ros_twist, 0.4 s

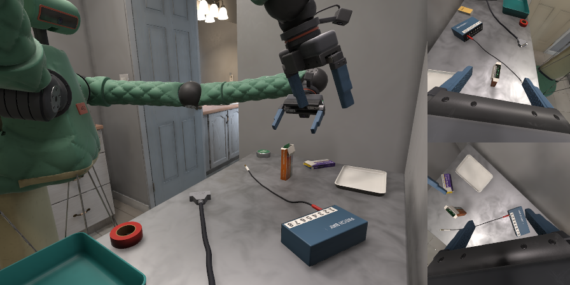R 727 -613 249, 36 -7 -93, 3 -100 9, 110. L 810 -399 152, -65 -44 -62, -56 83 0, 110. Camera 387 -1020 299, 25 93 -25, 96 -27 -4

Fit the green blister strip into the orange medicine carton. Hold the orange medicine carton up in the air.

right_twist: {linear: {x: 0.000, y: 0.000, z: 0.000}, angular: {x: 0.00, y: 0.00, z: 0.00}}
right_gripper: {position: 0.110}
left_twist: {linear: {x: 0.004, y: 0.002, z: 0.037}, angular: {x: 0.00, y: 0.00, z: 0.00}}
left_gripper: {position: 0.110}
